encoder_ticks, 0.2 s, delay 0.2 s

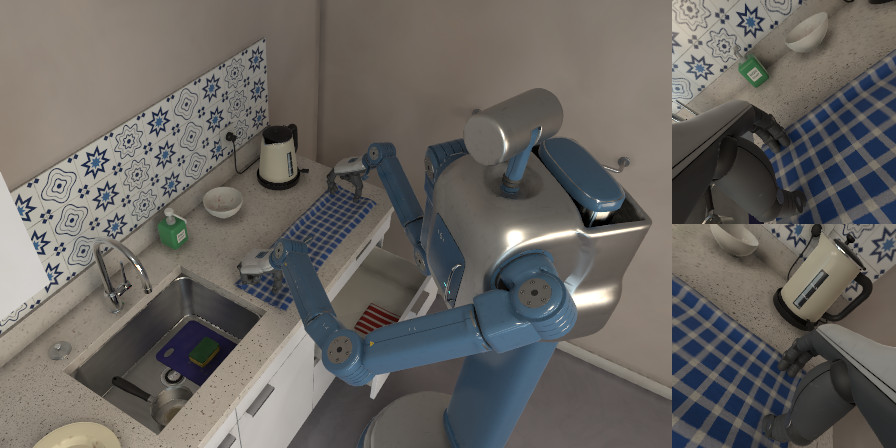R joints -8 5 83 112 30 -83 -30, 194 -809 957, 1 -2 -100, 71 -71 2, 76, tips 21 17 176, 34 115 178, 9 115 178, -14 57 94, -30 55 85. L joints 55 -12 -90 72 27 -58 49, 586 -414 954, 1 -2 -100, -71 71 -2, 76, tips 21 -18 176, 34 -115 178, 9 -116 178, -14 -57 94, -30 -55 85. Torso joints 607. Camera 726 867 2432, -21 -70 -68, -97 25 5
1955,2107,2989,3323,2387,1108,1704,76,21,17,176,34,115,178,9,115,178,-14,57,94,-30,55,85,2672,1915,1026,2868,2356,1387,2605,76,21,-18,176,34,-115,178,9,-116,178,-14,-57,94,-30,-55,85,607

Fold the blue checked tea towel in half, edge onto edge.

1954,2101,2989,3317,2393,1125,1693,77,21,18,176,34,115,178,9,115,178,-14,57,93,-30,55,85,2666,1919,1024,2868,2346,1397,2609,77,21,-17,176,34,-115,178,9,-115,178,-14,-57,94,-30,-55,85,607
